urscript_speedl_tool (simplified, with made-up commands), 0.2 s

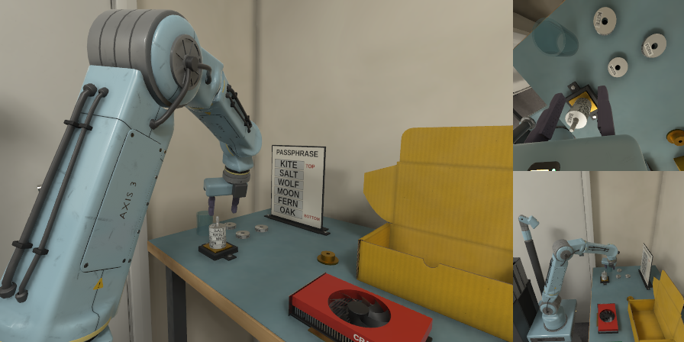R -63 184 669, -14 94 31, 91 0 41, 51. Base. Camera 1125, 0 12 99, 100 -1 0

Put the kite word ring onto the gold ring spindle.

speedl(in_tool([0.131, 0.088, 0.077, 0.21, 0.03, -0.58]), a=5)
rq_move(74)
set_base([0.000, 0.000, 0.00])
